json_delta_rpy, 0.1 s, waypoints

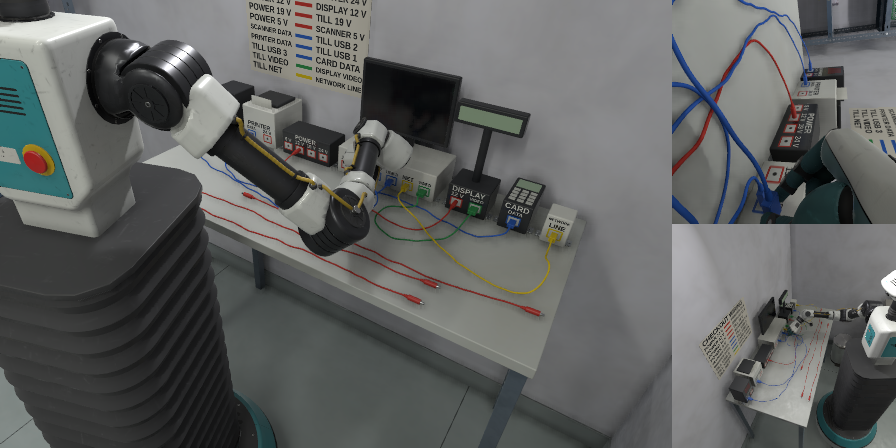R 528 -391 80, 68 -10 -72, 23 97 8, 5, tips 18 31 125, 16 58 127, 6 45 62, -10 43 56, -22 42 50. Base. Camera -553 -555 695, 79 17 -59, 23 -97 3

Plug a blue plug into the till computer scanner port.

{"arm": {"position": {"x": -0.1, "y": -0.3, "z": -0.3}, "rotation": {"roll": 0.0, "pitch": 0.2, "yaw": -0.5}, "grip": 0.00, "thumb": {"thumb_x": -1.0, "thumb_y": 12.0, "thumb_z": -3.0}, "index": {"index_x": 1.9, "index_y": -10.9, "index_z": -3.0}, "middle": {"middle_x": 0.0, "middle_y": 0.0, "middle_z": 0.7}, "ring": {"ring_x": -0.2, "ring_y": -0.6, "ring_z": 0.6}, "little": {"little_x": 1.0, "little_y": 0.0, "little_z": 1.1}}, "base": {"forward": -0.3, "left": -0.4, "turn_left": 0.0}}
